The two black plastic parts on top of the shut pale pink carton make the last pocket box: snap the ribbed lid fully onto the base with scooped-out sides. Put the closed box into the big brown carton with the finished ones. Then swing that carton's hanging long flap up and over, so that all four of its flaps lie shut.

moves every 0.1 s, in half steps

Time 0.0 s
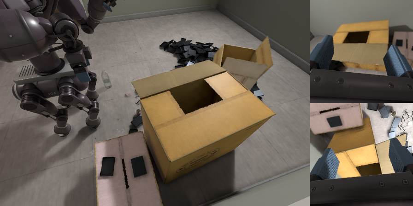C551 R426603372500600500471500596094e354547324 L443580500562507422427541445094e362641563

hold
R502508493500496500500
R505520483498492501500
R509534470497484500500
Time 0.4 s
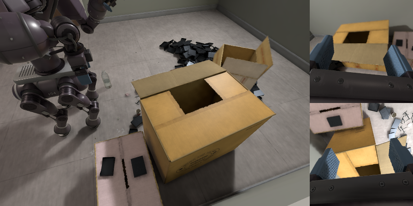C551 R426606370499600499467500594094e354547324 L443580500562507422427541445094e362641563

R513546459496478501500
R515560446496472501500
R519570435494468499500
R521578431493464501500
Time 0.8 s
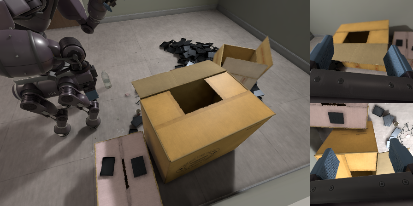C551 R430619358500600496448503585094e355548324 L443580500562507422427540445094e362641563

R523580430493462501500
R527580432491462502500
R528580433490464503500
R532582438487464503500
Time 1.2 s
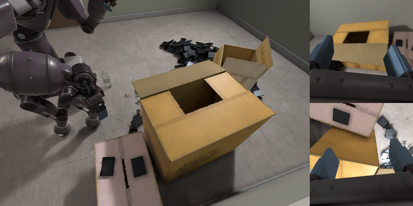C551 R435636344499599490427506568094e362551323 L443580500562507422427541445094e362641563

R534582441487464503500
R537582441487466503500
R540582442485466504500
R541582443484466505500
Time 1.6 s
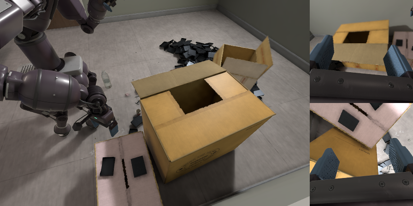C551 R443654332500598480412509546094e375555323 L443580500562507422427541445094e362641563

R540580444483466504500
R540580444484466503500
R541582446485466504500
R542582450484466505500
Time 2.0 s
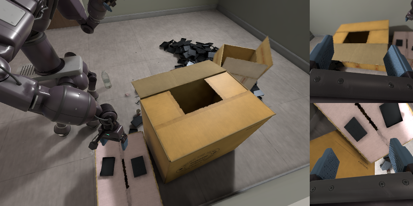C551 R451671320503595469403510521094e388564325 L443580500562507422427541445094e362641563

R544584456481466505500
R545584463481468505500
R548584474481470505500
R549584478478470505500
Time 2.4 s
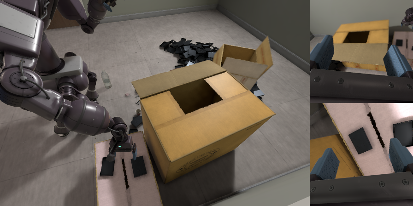C551 R461689313508590458400507497094e396582331 L443580500562507422427541445094e362641563

R550584482478470505500
R548578486480474504500
R541568490481478502500
R532554492484482503500
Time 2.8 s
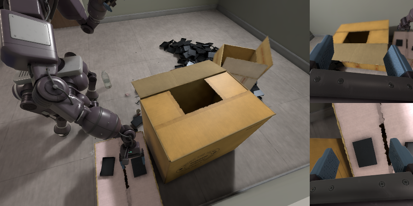C551 R471704310514584447403502477094e405600342 L443580500562507422427541445094e362641563

R525540495490486503500
R514526499494490502500
R504512502497496500500
hold
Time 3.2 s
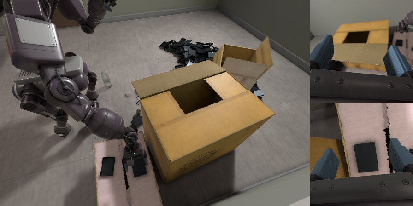C551 R474708309516582445404500471094e409607348 L443580500562507422427541445094e362641563

hold
hold
hold
R499504498 L500504500
R492518496500500503500e500516500 L501520502500500503500e499516498
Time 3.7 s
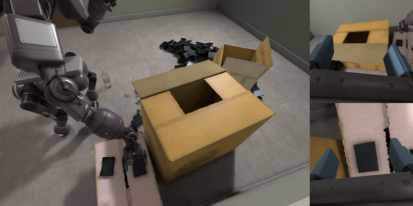C551 R474709309516582445404500471094e409607348 L443581500562507422427540445094e362641563

R489534496e501528494 L503538500e503538497
R492544499e504532489 L503544500e512550496
R508528501e508522488 L500526500e517546489
R517506505502500496500e506508492 L497506500e513526487
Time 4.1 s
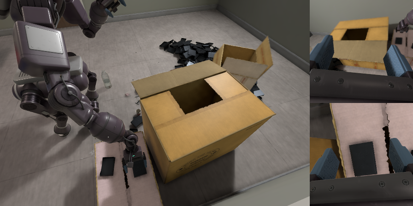C551 R473716309515582445404499472094e409613347 L443588500562508422426539445094e363650562

R515494503
hold
hold
hold
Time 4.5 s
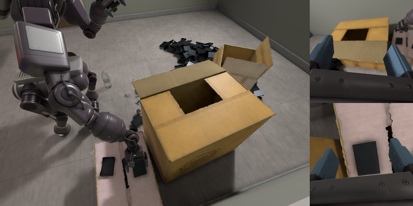C551 R474716309516582445404500472094e410612347 L443588500562508422426540445094e364650561

R497502505 L511506501
R496504514499498498500 L524510501
R494506521 L542516501
R492506525 L550518501
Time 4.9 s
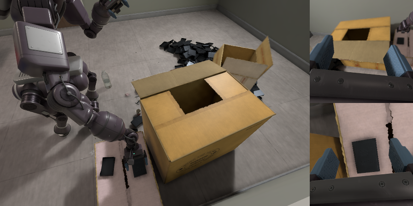C551 R473716312517582445404500471094e409613346 L450591500562508422426540445094e366650561

R494506521 L544516500
R495506517500498500500 L531512500
R498502510 L517506502
R498500504
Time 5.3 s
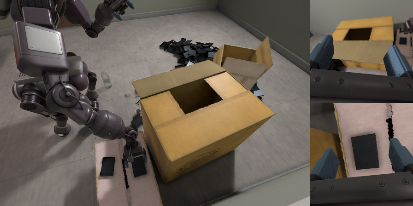C551 R472717316518582445405501470094e408613346 L455593500562508422426540445094e369649561

L500500500
hold
R497504500 L500504500
R493516498500500503500e504510499 L501518502498500501500e500510516
R489532496e509520495 L501536502e503524529
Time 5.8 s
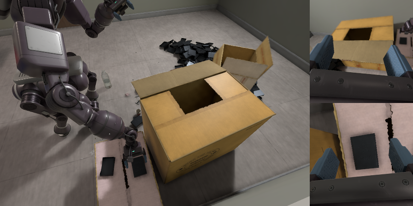C551 R472718315517582445405500470094e408614346 L455594500562508422426539445094e369650562

R493544498500500503500e512528493 L503548500500500503500e510538531
R504536502e515526493 L500536500500500500500e515538524
R514520504500500497500e515516496 L499516498500500497500e515526519
R515504503e512504498 L499500498502500496500e511508514
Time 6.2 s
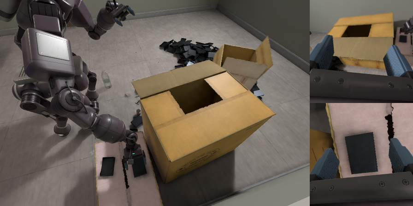C551 R471726315516582445405499470094e411619345 L455602500562508422426539445094e371657567

R510498502500500497500
R502498499 L498498501
hold
hold
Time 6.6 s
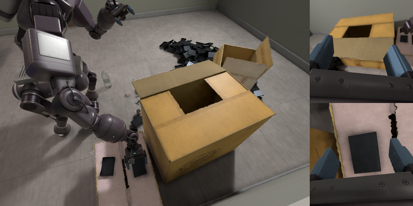C551 R472725315517582445405500470094e411619345 L455601500562508422427540445094e372656569

R500514500
R498530501
R498548501
R496556498
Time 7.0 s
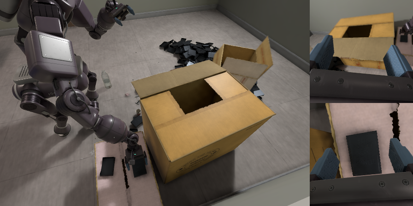C551 R472731315517582445405500470094e412624349 L455601500562508422427540445094e372656568

R497556500
R498550501
R500540500
R497534500
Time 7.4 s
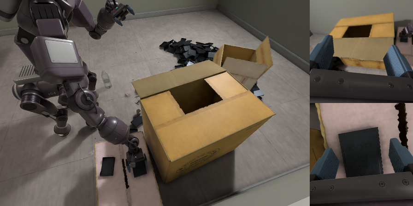C551 R472741315517582445405500470094e416633359 L455601500562508422427540445094e372656568

R499524498
R498518501
hold
hold
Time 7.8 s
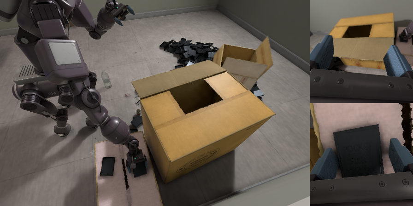C551 R472745316518582445405500470094e419637365 L455601500562508422427540445094e372656568

hold
R500500500501500502460
R500500500501500502460
R500500500500500500460
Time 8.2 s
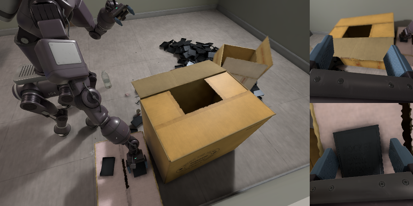C551 R472745316517582446405500470094e419637364 L455601500562508422427540445094e372656568

hold
R500500500500500500460
R500500500500500500490
R500500500500500500490
R500500500500500500490
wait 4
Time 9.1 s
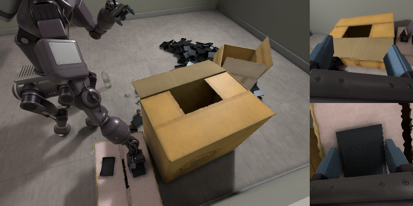C551 R472745316517582445405500470079e419637364 L455601500562508422427540445094e372656568

R502490499
R499480498
R490468498499502498500 L500500500
R478464502499504498500
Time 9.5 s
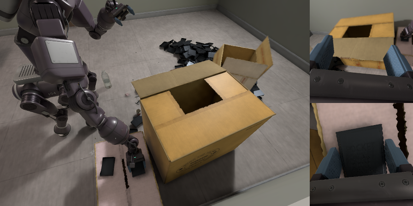C551 R471741315517582445404500471079e416633359 L455601500562508422427540445094e372656568

R460460502499506498500
R440464502499508496500
R417472503498510494500
R404480503498512494500
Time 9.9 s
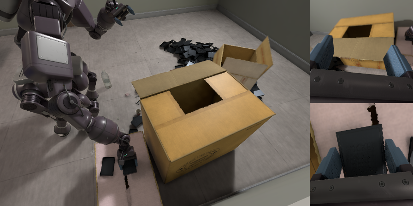C551 R456733316516580443403503477079e404624347 L455601500562508422427540445094e372656568

R398486501498514494500
R396490502498514494500
R396496502496514495500
R399502502496514495500
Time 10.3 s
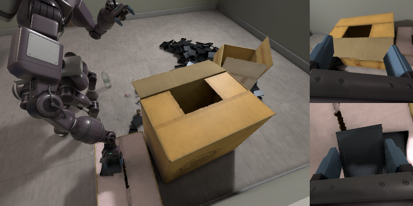C551 R435731316513578439401507487079e390618340 L455601500562508422427540445094e372656568

R410508501498512494500
R426514501498510494500
R449518500
R467522501499504498500
